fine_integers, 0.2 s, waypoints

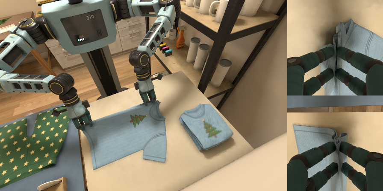R 518 -174 90, 36 -3 -93, -93 6 -36, 0, tips 19 -5 131, 19 11 130, -19 15 130, -19 -1 130. L 537 139 91, 36 -2 -93, 93 -5 36, 0, tips 18 8 129, 19 -8 128, -19 -8 127, -19 7 126. Base. Camera 896 -22 643, -58 22 -78, 43 90 -7
51802,-17442,8974,-19625,20878,-3924,3,1851,-510,13051,1857,1113,13035,-1857,1477,12964,-1857,-97,12976,53665,13851,9109,20754,19594,3656,33,1848,815,12861,1857,-839,12770,-1857,-835,12660,-1857,725,12636,0,0,0

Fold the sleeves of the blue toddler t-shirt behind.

48939,-17294,6335,-19371,20591,-4451,0,1858,2256,11170,1857,-2832,10068,-1857,-2294,10395,-1857,3386,9889,50804,13996,6476,20418,19296,4045,0,1851,-1591,11355,1857,2499,10371,-1857,1890,10812,-1857,-2015,10659,25,0,0
